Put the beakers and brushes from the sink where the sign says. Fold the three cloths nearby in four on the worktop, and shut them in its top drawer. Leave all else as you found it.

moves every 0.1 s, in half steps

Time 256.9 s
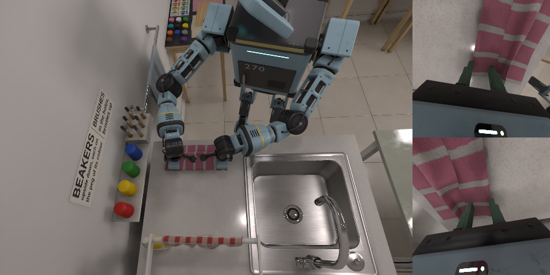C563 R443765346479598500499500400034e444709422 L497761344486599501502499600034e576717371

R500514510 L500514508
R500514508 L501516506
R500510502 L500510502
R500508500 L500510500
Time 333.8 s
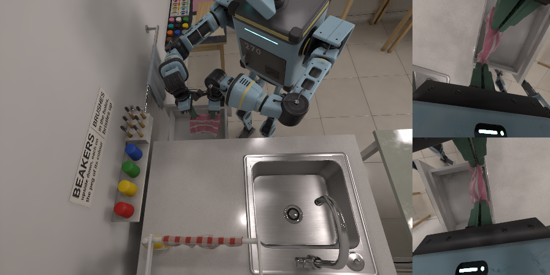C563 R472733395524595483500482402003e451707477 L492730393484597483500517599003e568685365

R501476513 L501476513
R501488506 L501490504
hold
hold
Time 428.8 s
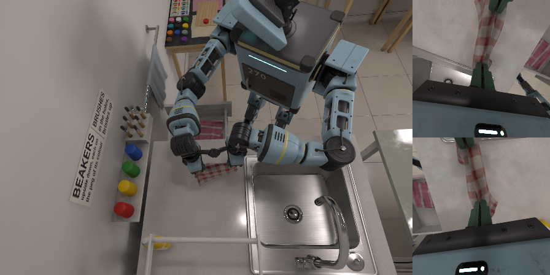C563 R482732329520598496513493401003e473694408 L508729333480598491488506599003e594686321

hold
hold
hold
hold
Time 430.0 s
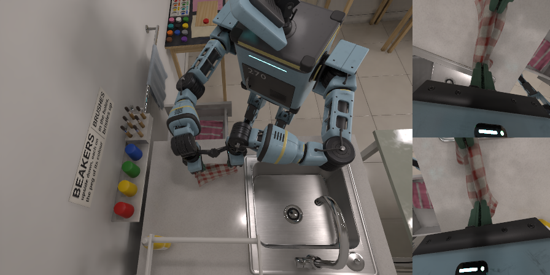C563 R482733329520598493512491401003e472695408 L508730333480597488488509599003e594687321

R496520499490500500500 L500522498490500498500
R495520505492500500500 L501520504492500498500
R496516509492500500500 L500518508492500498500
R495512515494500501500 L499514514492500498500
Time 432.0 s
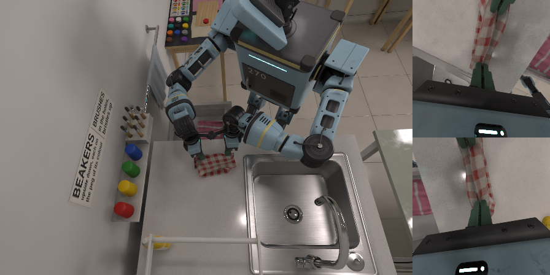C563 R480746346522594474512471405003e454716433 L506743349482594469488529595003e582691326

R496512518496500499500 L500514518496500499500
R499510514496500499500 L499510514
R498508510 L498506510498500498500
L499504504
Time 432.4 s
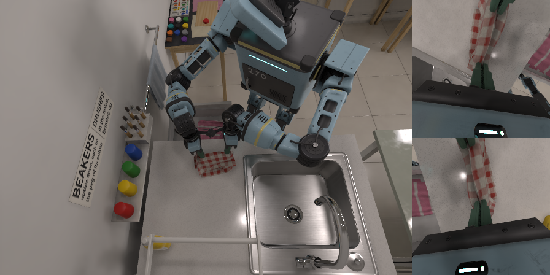C563 R479748349522593472511469406003e452718438 L506745353483593467488531594003e579692327

hold
hold
hold
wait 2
R499504504 L502504502498500500500
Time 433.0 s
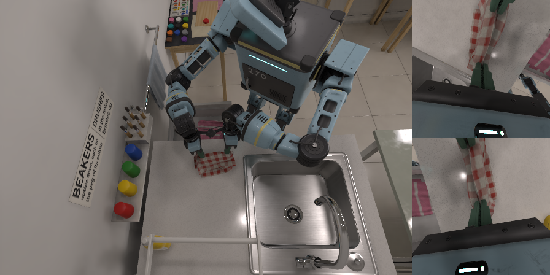C563 R479748349522593472512469406003e452718438 L506746353483593467488531594003e579692327

R498508508498500500500 L501508506
R499514512 L499514512498500500500
R499516514496500499500 L499516516496500499500
R499518516 L500518518496500499500
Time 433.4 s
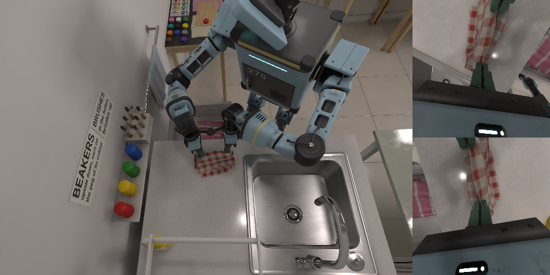C563 R479752352523593470511467406003e451720441 L506749355483592465489533594003e577694328

R499518516496500501500 L500518518496498499500
R497518516 L499518516
R499520516496500499500 L499518516496500499500e486502509
R499518516 L499518516
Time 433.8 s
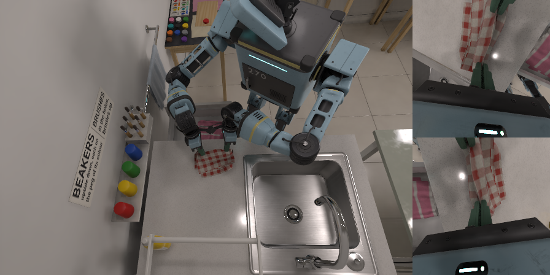C563 R479756355523592468511464407003e450723446 L505753359484591463488536593003e574696330

R499518516498500500500 L499518516496500499500
R499518516496500499500 L499518516
R499518516 L499516514496500499500
R499518514496500499500 L501518515496500499500
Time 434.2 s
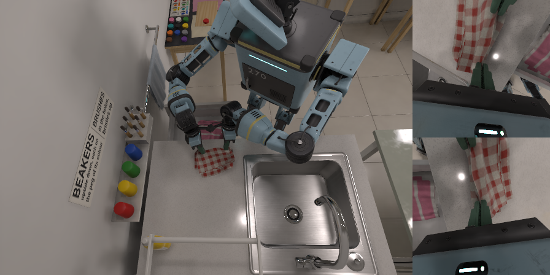C563 R478759359523591466511462408003e449726451 L505757362484590460488538592003e571697333

R499516512 L499518514496500499500
R497516514496500501500 L499516514496500499500
R498516512 L499514512
R500514510498500500500 L500512510498500500500
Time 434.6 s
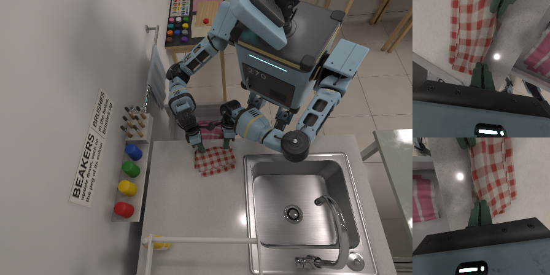C563 R478762361523590463511460409003e449728456 L505760365484590459488540591003e569700335

R499508506498500500500 L501510506498500500500
L499506504
R500502502
hold
hold
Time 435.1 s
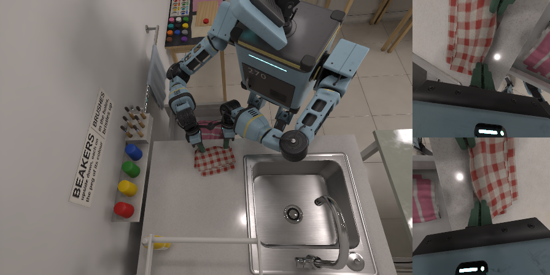C563 R478764362523590463511459409003e449728457 L505761366484589458488541591003e568700336

R500500500500500500514 L500498500500500500514
R498500500500500500516 L500498500500500500516
R498498500 L500496500
R500496500500500500507 L500494500500500500523
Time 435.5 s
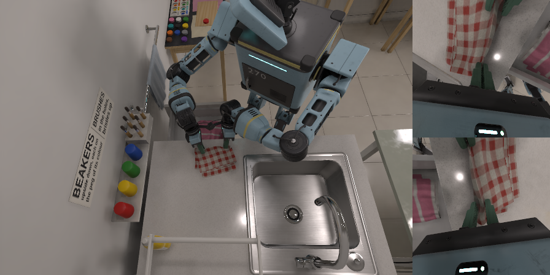C563 R478763362523590463511459409019e449728457 L505761366484589458488541591007e568700336

R500490502504500499500 L500490502502500500500
R499484504508500500506 L499484504506500501510
R501474506512500501500 L499476506512500501500
R500470510516500501500 L500470510518500502500
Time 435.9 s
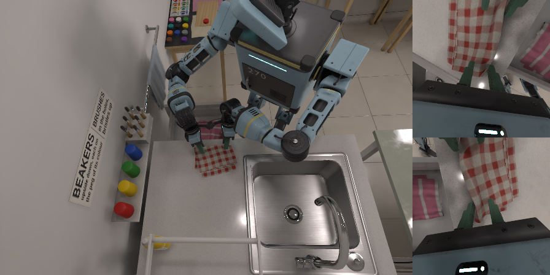C563 R478761363524591466511463408032e448726455 L504758366484591461488538592032e569699335

R498474510514500503500 L498472508516500501500
R498482508512500502500 L499480506512500502500
R499490504 L499490504
hold
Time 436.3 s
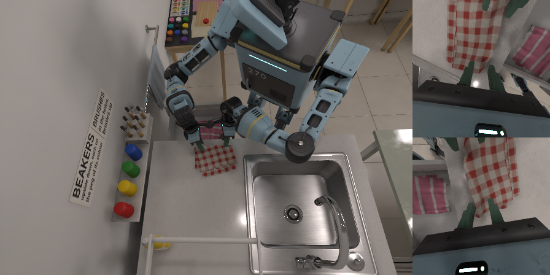C563 R477756365522594475512472405032e448723451 L504753368482594470488528595032e571698333

hold
hold
R500500498 L500500498
R501500496 L501500496 B499499500
R502500492 L500500492 B497498500
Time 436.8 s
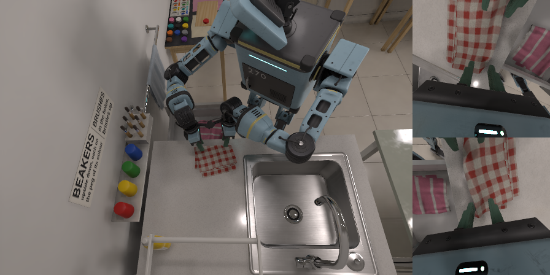C563 R477756364522594475512472405032e448723451 L504753368482594470488528595032e572698333

R500500490 L500500490 B496497500
R501500486 L501500486 B495495500
R502500482 L502500482 B493494500
R500500480 L500500480 B492493499
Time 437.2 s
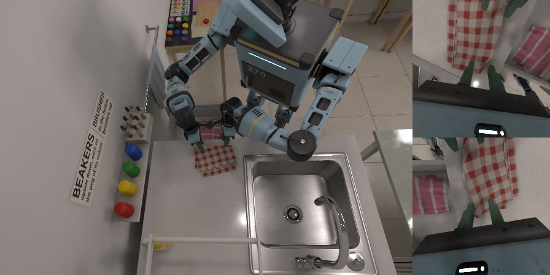C563 R478756364522594476512472405032e449722451 L504753368482594470488528595032e573698334

R501498478 L503500478 B491493499
R501498474 L501500474e512490490 B490492499
R502500470 L502500470 B490491500
R502500470500498500500 L502500470 B489491500
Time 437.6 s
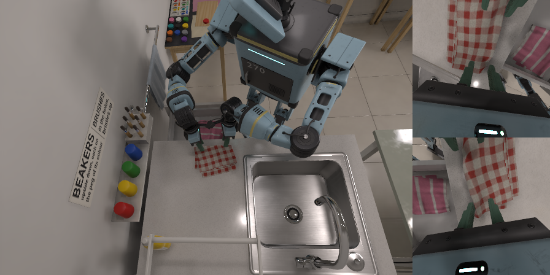C563 R478756364522594476512472405032e450722452 L504753368482594470488528595032e576697338

R503500468 L502500470500498498500 B488490500
R503500466 L503500466 B488490499
R501498465 L503500466 B488490499
R501500465 L503502466 B487489499
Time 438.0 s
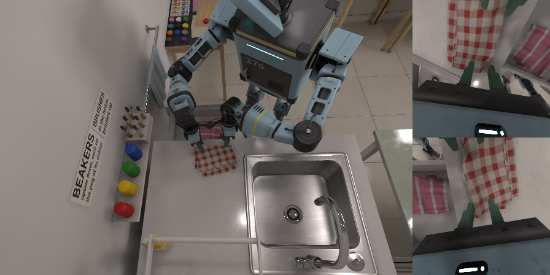C563 R478756364523594476512473405032e453720452 L505753367483594470488528595032e579696342

R501500465 L503500466 B487489499
R501498467 L502498470 B488490499
R503498468 L503500468 B488490500
R503500468 L503502468 B488490500
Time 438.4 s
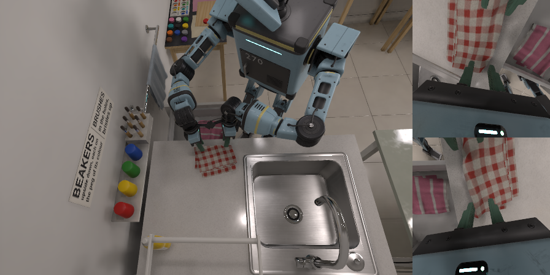C563 R478756364523594476512473405032e457718453 L505753367483594470488528595032e582696348

R502500470 L502500472 B489491500
R501498474 L501498474 B490492499
R501500476 L501500474 B491493499
R501500478 L503502478 B493494499
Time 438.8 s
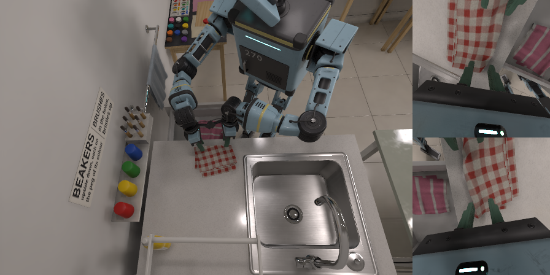C563 R478756364523594476512473405032e460716453 L505753368483594470488528595032e585696352

R500500480 L502502482 B494494500
R501500484 L501500486 B494495500
R500500490 L500500490 B495496500
R502498492 L501500494 B497498500
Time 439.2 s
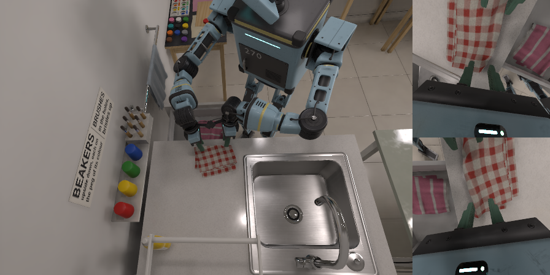C563 R478755364523594476512473405032e462715454 L505753368483594470488528595032e586696355

L501500494
hold
hold
hold
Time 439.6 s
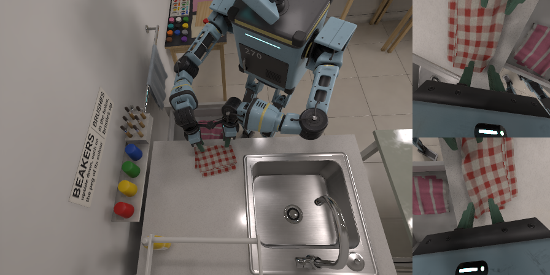C563 R478756364523594476512473405032e462714454 L505753367483594471488528595032e586696355

R500500502
hold
hold
hold
R500502502504500501503 L500502502504500501503
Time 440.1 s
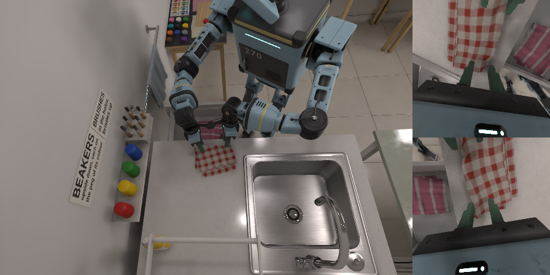C563 R478756364523594476512473405032e462714454 L505753367483594470488528595032e586696355

R498504502508500502505 L502506502508500502505
R498508500511500504500 L502508502512498502500
R498510502515500505500 L502510502516498503500
R497510503517500506500 L502510502518500504500
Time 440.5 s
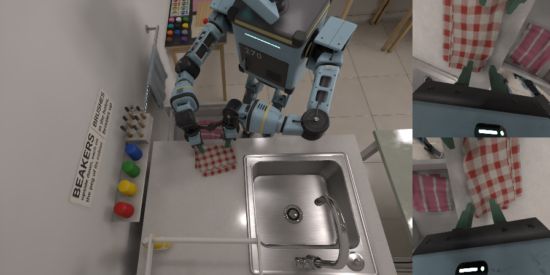C563 R478757364520597484513481403037e465712450 L505754368481596478487519597037e588698355

R497510503517500506505 L501512504518500504505
R497510503517498508500 L501512506518500504500
R497510503515498505500 L501512504518500504500
R496510501513500505500 L503512505516498503500
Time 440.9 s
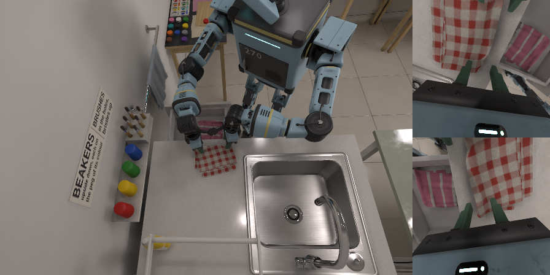C563 R477759365516599496514494401042e470708445 L506757369479597491486506599042e592701354

R498514502511500504500 L501516504512498502500
R500518502507500504500 L500518502506500501500
R498520500 L500520502
R498518500 L500518500
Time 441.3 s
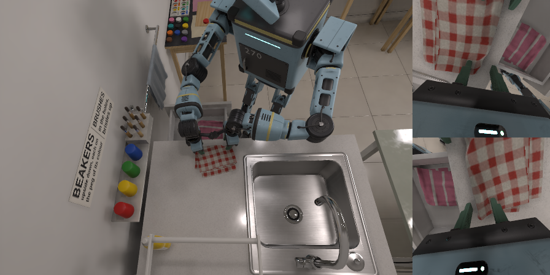C563 R477763365514599502514500401042e474707442 L506760370478597496486500599042e593704354

R500512500 L500514500500500500500
R500508500
hold
hold
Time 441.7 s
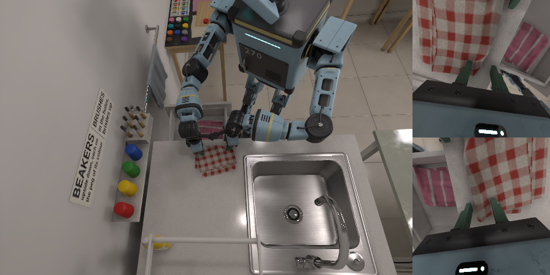C563 R477765365514599502514500401042e475708442 L506762370478597496486500599042e593704354

hold
R502502500 L500502500
R500504500 L500504500
R500506500 L500506500
R500506500 L500506500
